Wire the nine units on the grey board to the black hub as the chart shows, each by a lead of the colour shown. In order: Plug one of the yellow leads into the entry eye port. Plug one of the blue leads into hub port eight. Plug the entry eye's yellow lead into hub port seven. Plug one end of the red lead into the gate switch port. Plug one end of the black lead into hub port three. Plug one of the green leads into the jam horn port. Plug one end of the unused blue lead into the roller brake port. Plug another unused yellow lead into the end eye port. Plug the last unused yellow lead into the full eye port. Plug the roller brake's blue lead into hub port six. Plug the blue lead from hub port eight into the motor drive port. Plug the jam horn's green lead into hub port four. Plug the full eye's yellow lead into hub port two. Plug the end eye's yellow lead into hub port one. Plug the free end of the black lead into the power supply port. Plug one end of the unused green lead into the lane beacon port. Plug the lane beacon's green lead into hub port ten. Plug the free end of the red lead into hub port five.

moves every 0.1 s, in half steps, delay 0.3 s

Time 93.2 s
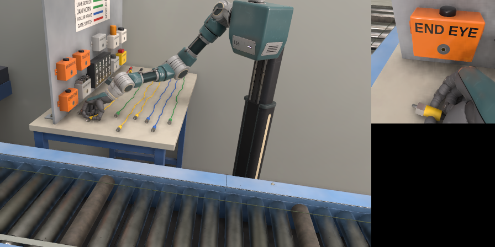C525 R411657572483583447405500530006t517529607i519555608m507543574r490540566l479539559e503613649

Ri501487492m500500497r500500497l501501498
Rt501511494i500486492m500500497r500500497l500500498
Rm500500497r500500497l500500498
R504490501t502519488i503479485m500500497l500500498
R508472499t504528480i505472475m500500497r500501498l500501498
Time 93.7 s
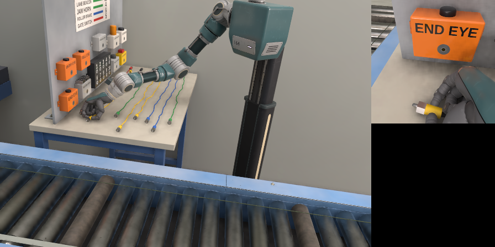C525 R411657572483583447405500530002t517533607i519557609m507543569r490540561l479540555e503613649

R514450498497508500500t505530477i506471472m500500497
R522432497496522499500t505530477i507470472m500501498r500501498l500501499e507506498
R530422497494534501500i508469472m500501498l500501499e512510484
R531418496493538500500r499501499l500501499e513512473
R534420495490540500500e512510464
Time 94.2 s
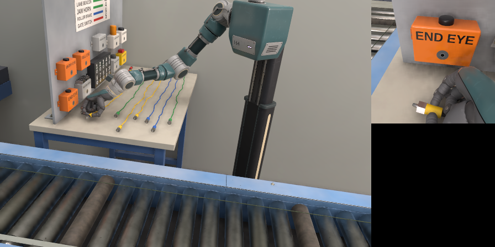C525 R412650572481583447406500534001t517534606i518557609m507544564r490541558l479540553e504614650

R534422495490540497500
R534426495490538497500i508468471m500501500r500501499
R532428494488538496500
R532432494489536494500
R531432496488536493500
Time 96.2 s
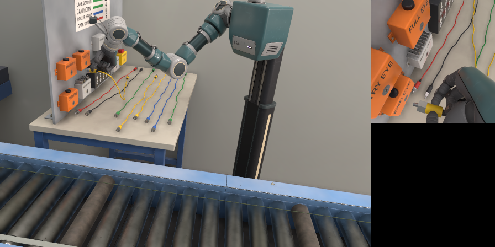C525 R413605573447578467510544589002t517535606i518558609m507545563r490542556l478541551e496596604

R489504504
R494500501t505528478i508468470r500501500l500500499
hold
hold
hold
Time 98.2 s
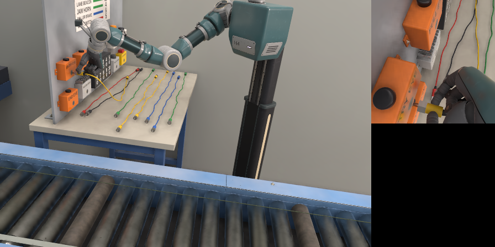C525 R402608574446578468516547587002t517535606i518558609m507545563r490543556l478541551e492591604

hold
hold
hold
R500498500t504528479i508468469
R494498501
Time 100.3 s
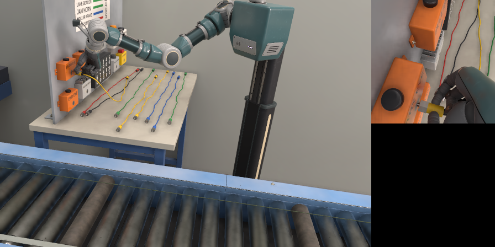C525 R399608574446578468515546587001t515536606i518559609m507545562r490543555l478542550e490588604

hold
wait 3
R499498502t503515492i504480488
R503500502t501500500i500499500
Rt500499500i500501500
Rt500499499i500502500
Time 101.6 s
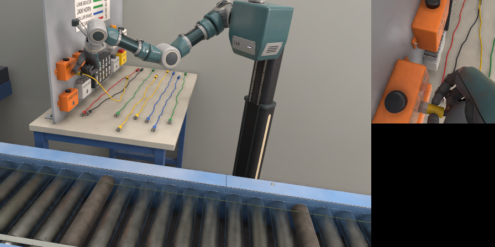C525 R398608575445577468515547587006t515532606i518561608m507545562r490543555l478542550e490589604

R526470512t501501500m500500506r500499504l500499503
R520476507m500500506l501498503
Rm500499505r500500502l501499503
hold
Rr500500502
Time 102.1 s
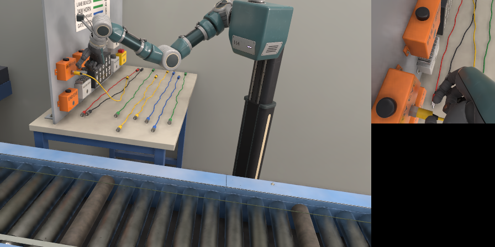C525 R403603577445577468515547587010t517529606i518564608m507544571r490541562l478540556e491591606

R506496502t500498500i500502500r500500502l500500501
R518484509501498498500
R534472521504494498500m500500501r500500502
R553464533508486496500t500499500e527524488
R566466545513480493500e557526448
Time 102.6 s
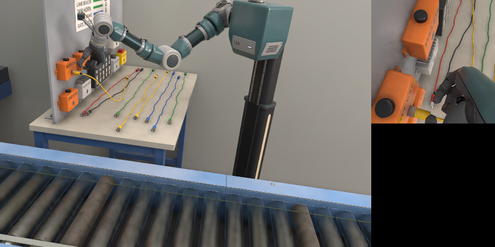C525 R404602578446578468515546587011t517529606i518566608m507543574r490541565l479539559e491592606

R577474554517476491500e575524429
R584482561521474489500e575524441
R581492575524472488500e563526467
R573498586524472488500e548530489
R564504591523474490500e536534509
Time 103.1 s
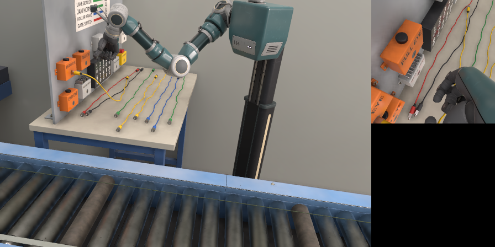C525 R421595590456584469501535594012t517528606i518566608m507543574r490541566l479539559e505599596

R554508594523474490500e523536525
R547510596524472488500e514538541
R542512600524472488500e508538552
R539514600524474488500
R538516602521476489500
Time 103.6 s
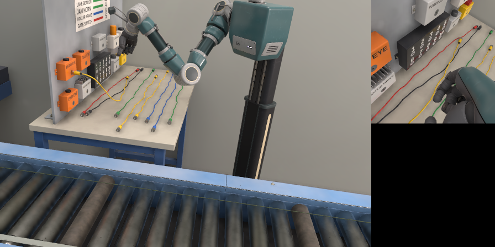C525 R437596614472593478480517597012t517528606i518566608m507543574r490541566l479539559e514608600

R536516601521476489500
R534516601524474488500
R532518600524474488500
R534518601524476488500e520532586
R535518599523476487500e526530588
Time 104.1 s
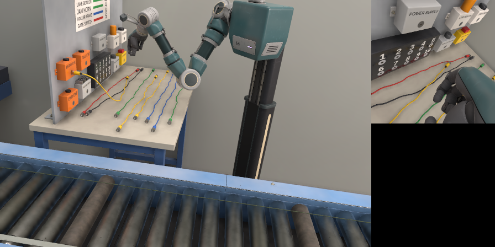C525 R446601641485599493459500591012t517528606i518566608m507543574r490541566l479539559e517618617

R535520599523476487500
R535520599523478487500
R536520601523478487500e549518588
R538522599523478487500e557514596
R538524599523478487500e565510590
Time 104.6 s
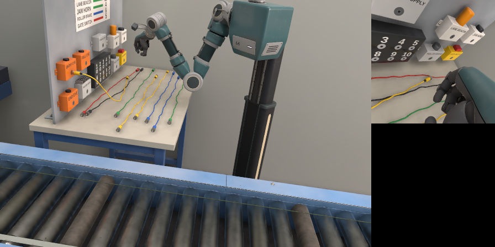C525 R455606668496599511439489579012t517528606i518566608m507543574r490541566l479539559e524625638

R539524598523478487500e570506576
R540524596523478487500e575502567
R541528594521478486500e580496561
R543530596521480486500e583490556
R544532594521480486500e586486553
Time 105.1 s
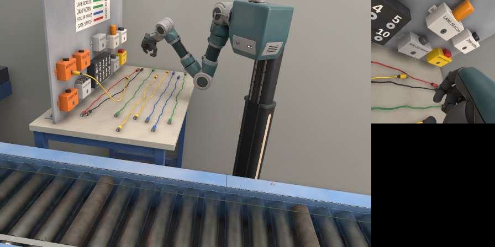C525 R464612695504595531423483562012t517528606i518566608m507543574r490541566l479539559e541627659

R545534592521480486500e587482551
R544536591522478484500
R544538591522478484500
R544540591522480484500
R543544588522480484500
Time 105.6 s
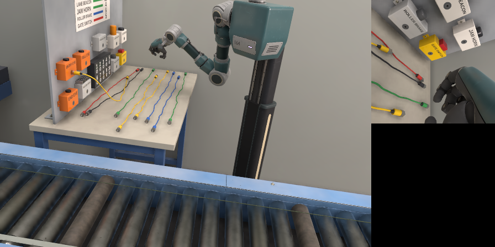C525 R475621720509586550411485543012t517528606i518566608m507543574r490541566l479539559e563623673

R542548587521480483500
R543552586521478483500
R541556584521478483500
R542560580521478483500
R533554565514484488500
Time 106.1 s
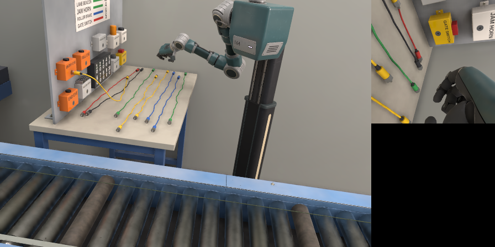C525 R486632745511574567403493523012t517528606i518566608m507543574r490541566l479539559e582614682

R525542547506492495500
R513524525
hold
R501500498501500498500
hold
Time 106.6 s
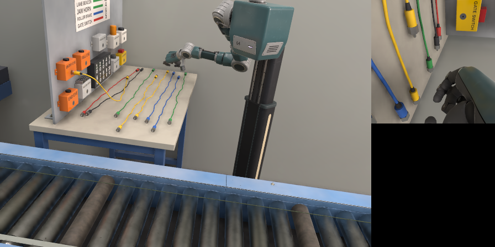C525 R494644761509566575401499512012t517528606i518566608m507543574r490541566l479539559e588607687

R500500497
R504520498
R514546498
R517552498
R511540496
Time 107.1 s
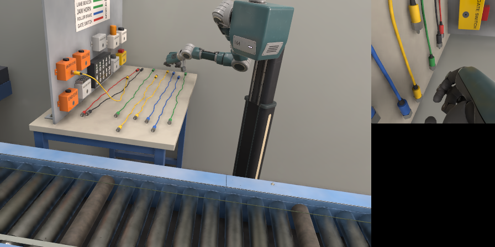C525 R494646761509565575401500512012t517528606i518566608m507543574r490541566l479539559e588607687

R505520496
R507508498
R510504497
R511508496
R508512496
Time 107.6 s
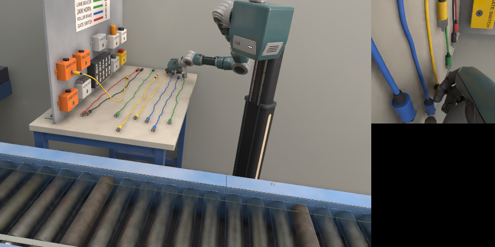C525 R497655761509565575401500512012t517528606i518566608m507543574r490541566l479539559e588610683

R502510497
R498506499
hold
hold
R499498494t501501500i500499500
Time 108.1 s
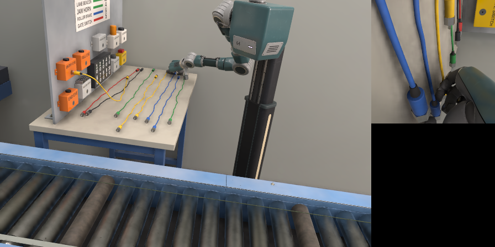C525 R499657761509565575401500512012t517528606i518566607m507543574r490541566l479539559e589610682

R499494494t500505500i500496500
hold
Rt500504500i500495500
Ri500495500
Rt500501500
Rt500498500i500499500
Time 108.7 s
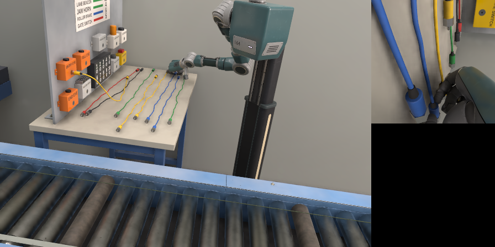C525 R499657761509565575401500512006t517532606i518562608m507543574r490541566l479539559e589610682

Rt501502498i501497498m500500499r500500499l500500499
Rt501507496i501493496m500500497r500500497l501500497
Rt501511495i502490495
Rt501509496i502491495m500500497r500500497l501501497
Rt501511495i502489494m500500497r500500497l501501497
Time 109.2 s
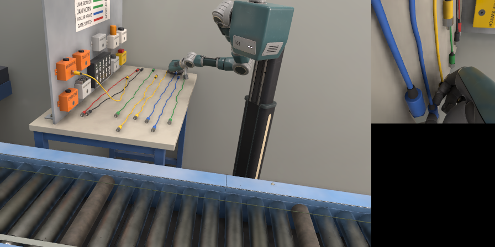C525 R499656761509565575401500512003t518533606i518559607m507543573r490541565l479539558e589610682

Rm500500497
Ri502488494m500500497r500500497l500500498
R498500496m500500497r500500497l500500498
R496500495
Rm500500497r499501497l500501498
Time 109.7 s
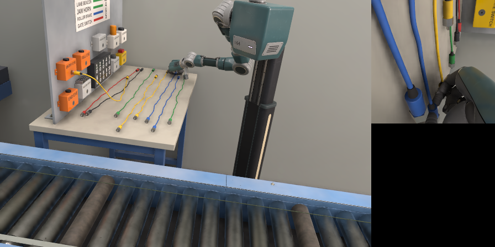C525 R499656761509565575401500512003t518533606i518559608m507543568r491540561l479540554e589610682

hold
hold
Rt500506497i501494497
Rt501500500i500499500m500500501r501499501l500499501
Rt500499500i500501500
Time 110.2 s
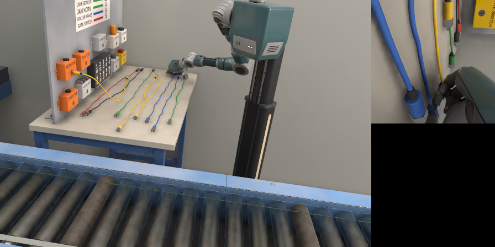C525 R498656760509565575401500512003t517533606i518559608m507543565r490541557l479541552e589610682

Rt501498500i500502500
Rt500497500i500503499
Rt500497500
Ri500503500m500500501r500500501l501500501
Rt500501500m500500505r499500503l501499502
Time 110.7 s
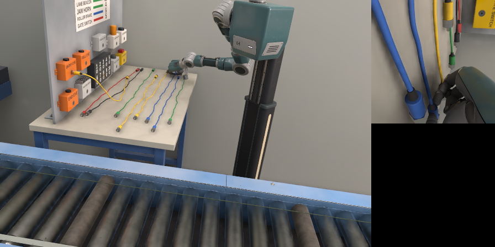C525 R498657760509565575401500512006t518531606i518561608m507543566r491540558l478540552e589610682

Rt500501500m500500506r499499504l500499505
Rm499500506r500499503
R500500500r500500502
R500504500m500500502r500500502l501500502
R500504500r500500502
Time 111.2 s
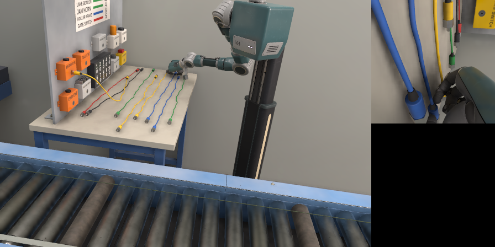C525 R498657760509565575401500512008t517530606i518564608m507543572r490539562l478539557e589610681

Rm500500501r500500502
Ri499500500l500501501
Rr500501501
Rr500501501
Rt500505500i500495500
R501498498
R501496498i501495500
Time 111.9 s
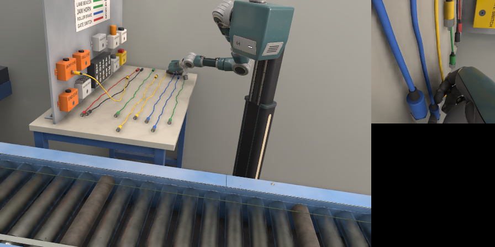C525 R498657761509565575401500512008t517530606i518563608m506543574r490540565l479539559e589610682

Rt500498500i500499500
R500498497t501502498i501496498m500501499r500500499l500500499
Rt501507495i501492495m500500497r500500497l500500497
Rt501506497i501495497m500500497
Rm500500497r500500497
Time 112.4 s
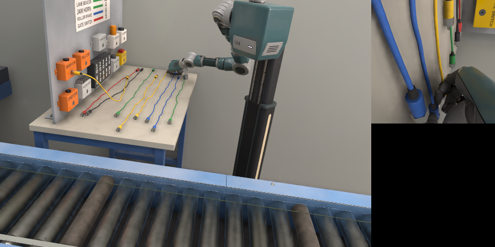C525 R499657761509565575401500512004t517533606i518560608m506543574r490540565l479539559e589610682

Rm500500497r500500497l501501498
Rm500500497l501501498
Rt500505498m500500497r500500497l501501498
Rm500500497l500500498
Rm500500497r499501497l500500498
R496490495t501509496i501492496m500501498
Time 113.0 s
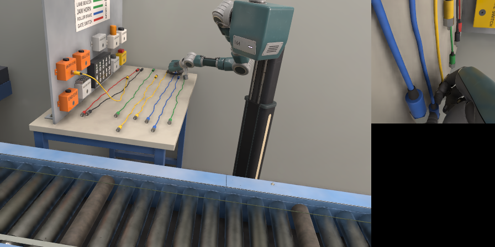C525 R498657761509565575401500512003t518534606i518560607m506543568r491540560l479540555e589610682

R494476488t501514493i502487493m500501498l500501499
R485454476504494498500t502515492i503486492r500501499l500501499
R476432459509484492500l500501499
R466422442514476485500m500501499r500501499
R461428430515472484500r500501499l500500499
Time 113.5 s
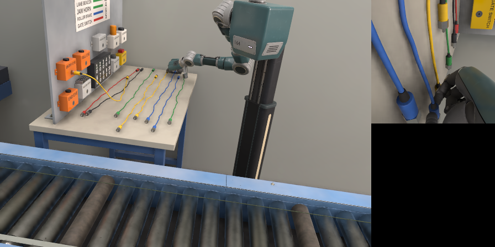C525 R497652759508565576401500510003t517534606i518559607m506544564r490541557l478541552e590609682

R458438423513472483500
R457446417512472481500
R454454412511470483500
R452462411508468483500
R451468410507468485500t502517490i503484491r500501500
